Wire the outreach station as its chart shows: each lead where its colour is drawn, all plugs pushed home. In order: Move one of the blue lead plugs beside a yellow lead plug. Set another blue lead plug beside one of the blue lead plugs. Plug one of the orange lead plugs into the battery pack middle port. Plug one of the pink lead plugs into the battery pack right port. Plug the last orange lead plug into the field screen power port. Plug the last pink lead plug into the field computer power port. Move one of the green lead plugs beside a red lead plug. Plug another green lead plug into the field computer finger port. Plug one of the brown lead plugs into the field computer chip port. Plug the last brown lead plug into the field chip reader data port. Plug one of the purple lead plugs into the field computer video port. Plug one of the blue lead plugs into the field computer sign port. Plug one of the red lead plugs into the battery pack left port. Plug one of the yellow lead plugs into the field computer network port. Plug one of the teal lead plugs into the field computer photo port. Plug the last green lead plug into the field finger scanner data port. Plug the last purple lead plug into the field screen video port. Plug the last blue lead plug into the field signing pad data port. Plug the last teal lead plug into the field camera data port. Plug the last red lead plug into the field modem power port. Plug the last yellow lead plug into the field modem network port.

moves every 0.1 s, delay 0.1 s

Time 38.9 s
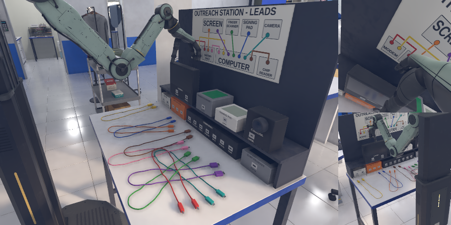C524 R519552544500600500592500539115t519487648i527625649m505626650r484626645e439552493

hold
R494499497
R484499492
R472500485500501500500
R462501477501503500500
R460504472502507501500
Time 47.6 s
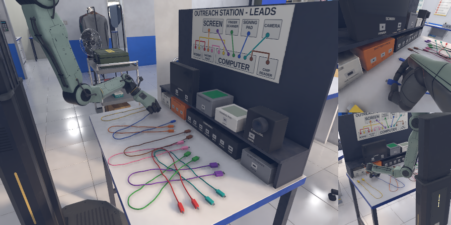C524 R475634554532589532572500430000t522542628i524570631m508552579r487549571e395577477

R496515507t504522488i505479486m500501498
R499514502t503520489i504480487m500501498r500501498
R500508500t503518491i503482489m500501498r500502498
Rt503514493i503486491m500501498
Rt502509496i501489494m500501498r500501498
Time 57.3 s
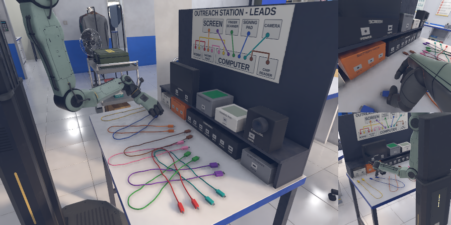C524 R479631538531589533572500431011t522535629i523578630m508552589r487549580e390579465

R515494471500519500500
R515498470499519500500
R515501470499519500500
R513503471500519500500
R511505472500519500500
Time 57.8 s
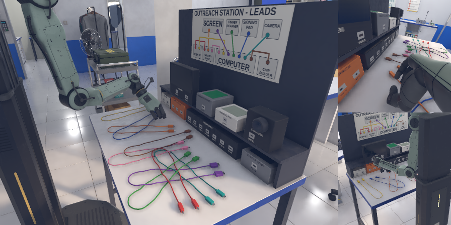C524 R488629520541589519541500409011t522535629i523578630m508552589r487549580e394578469

R508506475499517500500
R505506481499513500500
R503504489499508500500
R501502496
hold
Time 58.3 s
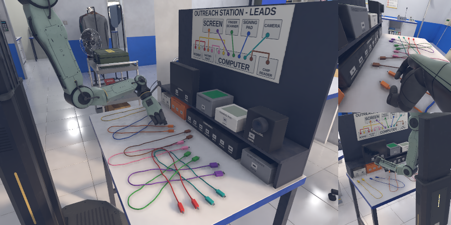C524 R492631509545589508518500402011t522535629i523578630m508552589r487549580e398577471

hold
hold
R501500501500503500500t500502500i500497500
R501501503500507500500t500504500i501495500
R502503505500510500500
R503503505500513500500t500503500i501495500
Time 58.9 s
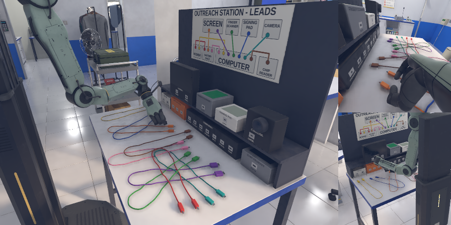C524 R492631509545589506514500401009t522536629i523576631m508552589r487549580e400577474

R502505504500512500500i500495500
R502507503500509501500i500495500
R501511502500505501500t500502500i500495500
R501513501t500504500i501495500
R506509500t500504500i501495500
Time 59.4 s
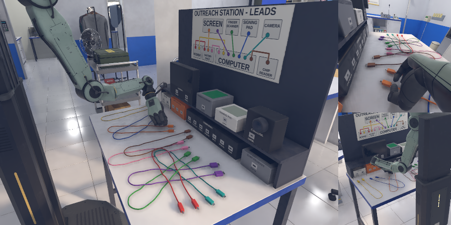C524 R493635511545589497494500400001t522540629i524568631m508552589r487549580e407574482

R513503499t500505500
R517500499t500505500i500498500
R518500499t500505499
R518500499t501504497i501496498
R515501499t502511492i502488492m500500497r500500497
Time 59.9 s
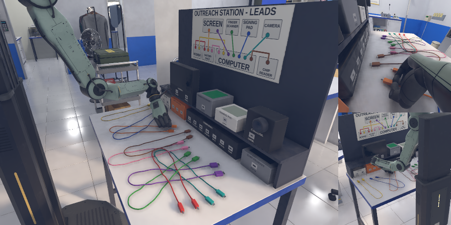C524 R500638511545589497494500400000t522546629i525563631m508552589r487549580e412572485

R509500500t503520487i504480486m500500496r500500496
R503499500t503521487i503480486
Rt504521487i503481487m500500496r500500497
Rt504522487m500500496r500500497
R500499500t504521487r500500497
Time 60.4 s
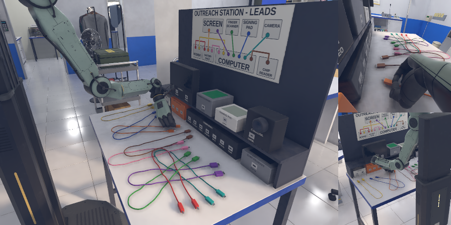C524 R504638511545589497494500400000t522548628i526560629m508552585r487549575e415571486

R500492500t503514491i502489491m500500501r499500500
R498485500t502500498i500504498m500500503r500500504
R494485500t501490502i498514501m500500507r500499506
R490489500t501488502i498515502m500500506r500500505
R493494501t500490502i498510502r500500503
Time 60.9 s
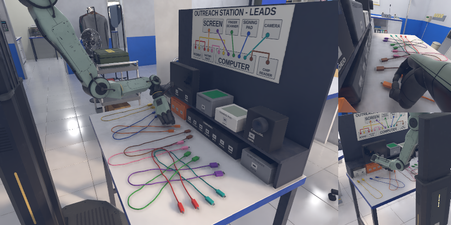C524 R503634511545589497494500400000t522548627i526563628m508552584r486549576e413571485

hold
hold
hold
R506503499500499500500
R512508499
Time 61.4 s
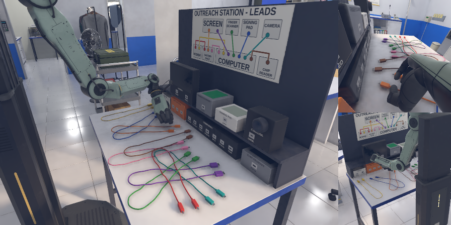C524 R501631511545589497494500400008t523537629i524575630m508552589r486549580e412572484

R514514500500498500500
R513518500
R508516500
R502512500501499500500
R500506500
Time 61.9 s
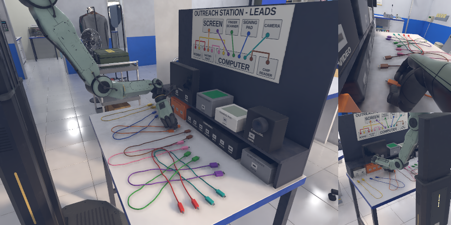C524 R507639511545589498496499400008t523537629i524575630m508552589r486549580e417570487

hold
Rt499500500
hold
Rt499502500i500499500
Rt499504500i500495500
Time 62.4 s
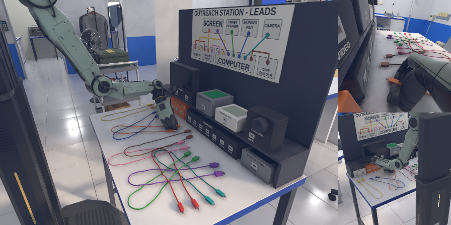C524 R508640511545589499497500400008t523537628i524575630m508552589r486549580e417570486

hold
Ri501495500
Rt500502500i501495500
Rt500498500i500499500
R499499500t501506497i501493496m500500498r500500498
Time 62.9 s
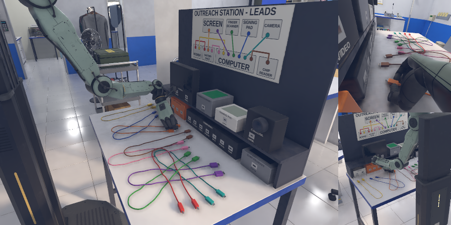C524 R508640511545589499497500400001t523540628i525569631m508552589r486549580e417570486

R499492500t502515492i503486491m500499496r500500496
R498485500t502518491i503484490
R497481500t502513494i502487493m500500496r500500496
R496482500t501510496i499489495m500500496r500500497
R497490500t501511496i499488494m500500496r500500497
